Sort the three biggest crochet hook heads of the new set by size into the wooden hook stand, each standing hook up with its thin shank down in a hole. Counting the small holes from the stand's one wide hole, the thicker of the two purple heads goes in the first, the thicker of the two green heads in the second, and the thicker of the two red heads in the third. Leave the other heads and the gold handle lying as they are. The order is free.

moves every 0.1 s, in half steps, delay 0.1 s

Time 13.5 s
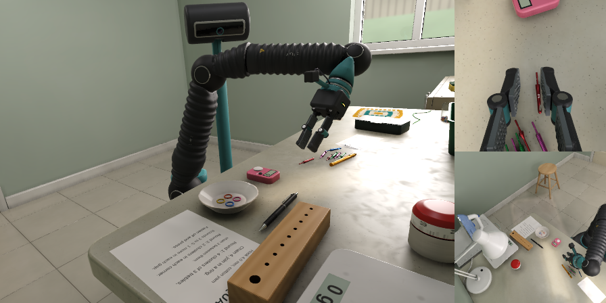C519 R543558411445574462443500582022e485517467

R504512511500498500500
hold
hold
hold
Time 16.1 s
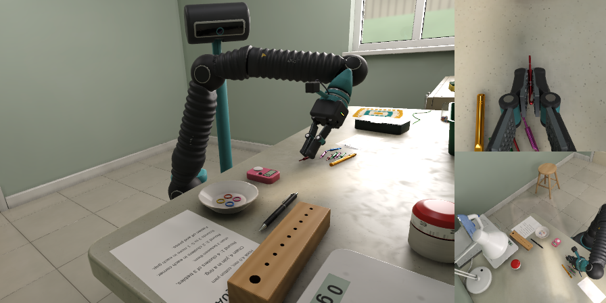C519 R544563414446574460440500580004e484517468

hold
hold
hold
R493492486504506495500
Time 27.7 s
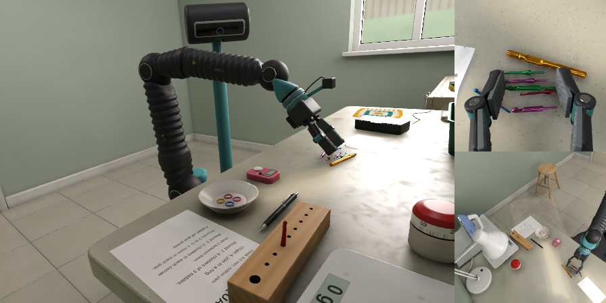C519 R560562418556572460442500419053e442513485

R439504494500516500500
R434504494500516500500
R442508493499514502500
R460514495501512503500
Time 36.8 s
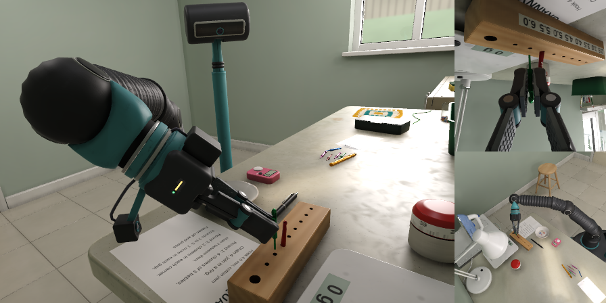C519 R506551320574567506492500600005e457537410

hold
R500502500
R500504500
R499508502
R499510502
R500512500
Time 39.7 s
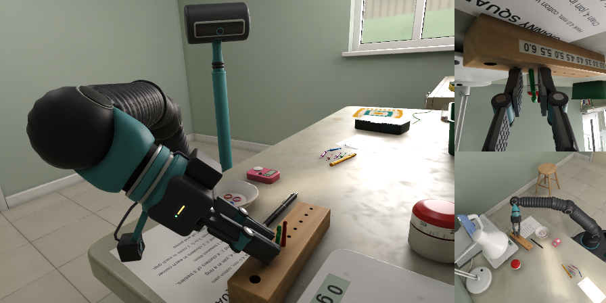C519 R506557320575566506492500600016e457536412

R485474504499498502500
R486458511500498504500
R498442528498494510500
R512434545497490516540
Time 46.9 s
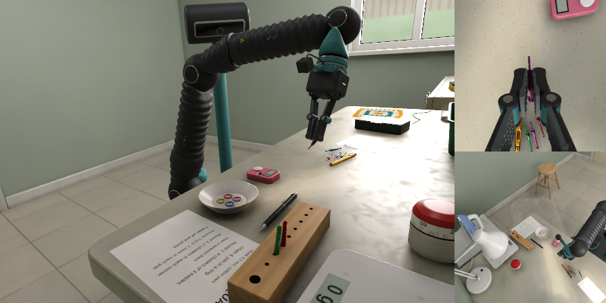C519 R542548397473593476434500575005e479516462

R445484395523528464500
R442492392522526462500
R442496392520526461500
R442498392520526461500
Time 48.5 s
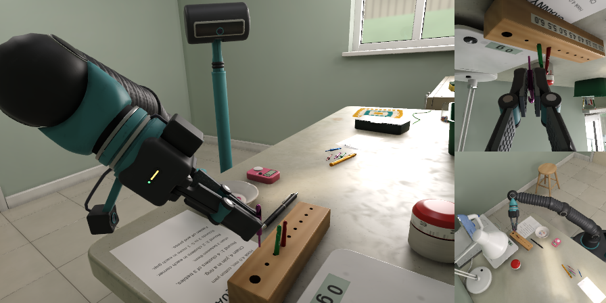C519 R501548317573568505494500600005e456543404

R511512501
hold
R502502501
hold
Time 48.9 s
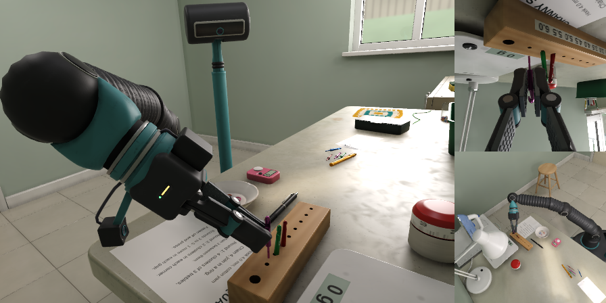C519 R503551316573568504494500600005e457542405

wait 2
R497502501
R496504500503500499500
R496506500504500500500
R498510499
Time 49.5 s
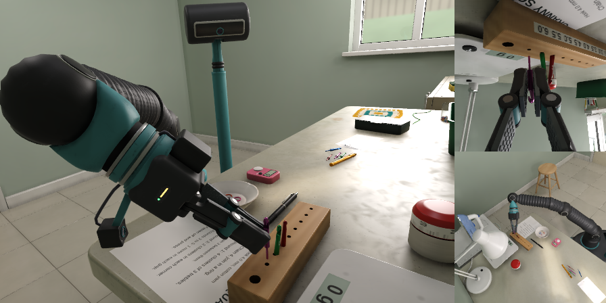C519 R503552316573568505494499600005e457542406

R500508500
R500508500
R500508500
R500508500
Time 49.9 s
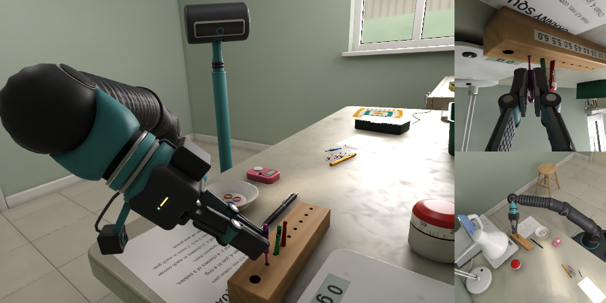C519 R503554316573568506494498600005e457542405

hold
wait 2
R499502502
R499504502
R500508500
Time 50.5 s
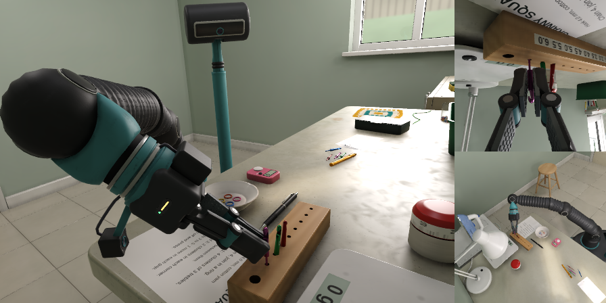C519 R503555316573568506494498600005e457541406

R500512500
R500510500
R498506499
R498504499
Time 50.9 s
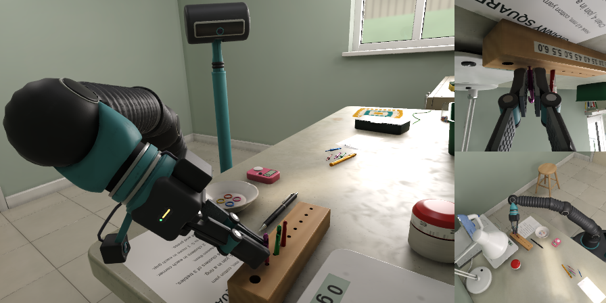C519 R502557316573568506494498600005e457540407

R500502500
hold
hold
R500498500500500500510
hold
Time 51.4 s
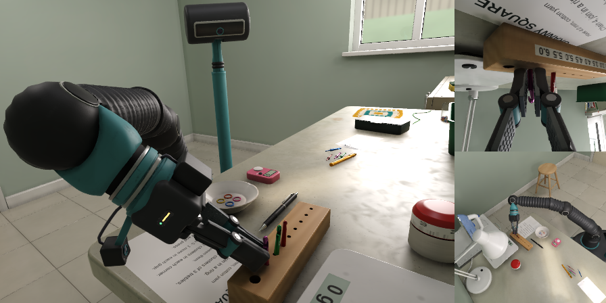C519 R502557316573568506494498600005e457540407

R500500500
hold
hold
hold
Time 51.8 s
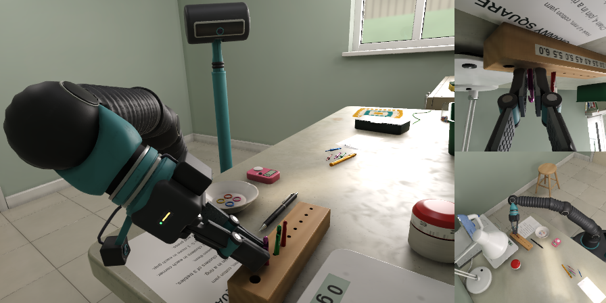C519 R502557316573568506494498600011e457541407

R497496501
R491492500
R482482501
R472472503498500499500
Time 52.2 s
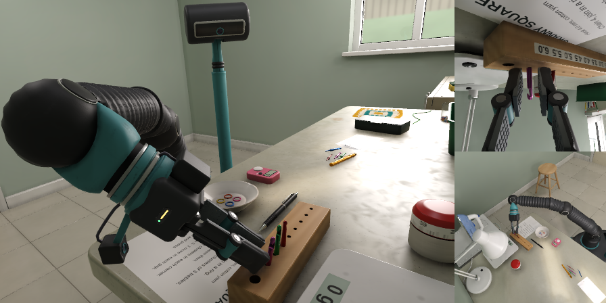C519 R502556316573568506494498600016e456541407

R464458512498500499540
R458446525498500499540
R459438536498500499540
R460436543497500501540
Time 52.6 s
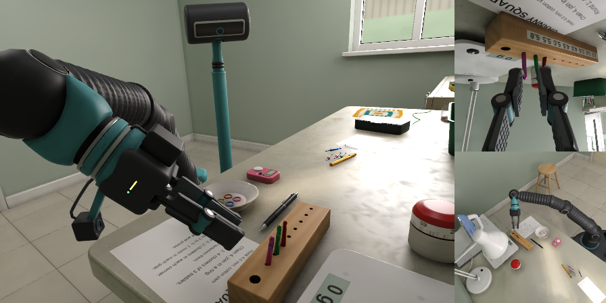C519 R495548319573568505494499600016e453540408

R465446539500500500540
R475460530500500500537
R486478516
R495490506
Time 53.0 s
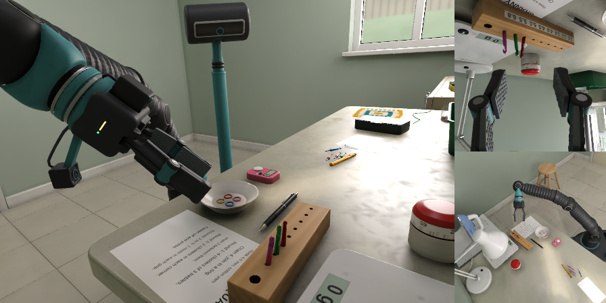C519 R487537327573568504495500600055e450535413

hold
R500500500
hold
hold
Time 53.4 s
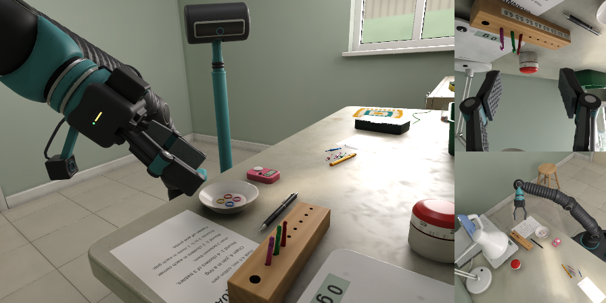C519 R487536327573568504495500600060e450535414

hold
hold
hold
hold
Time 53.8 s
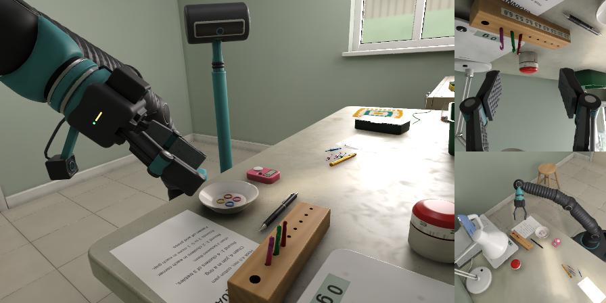C519 R487536327573568504495500600060e450535414

hold
hold
hold
hold
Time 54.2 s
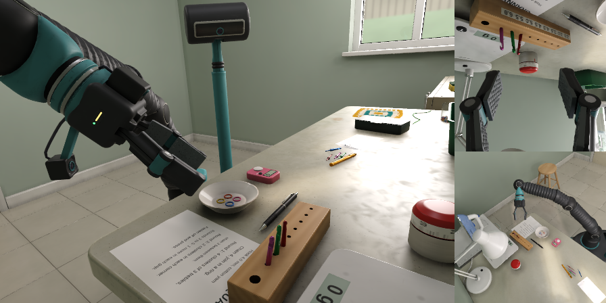C519 R487536327573568504495500600060e450535414

done
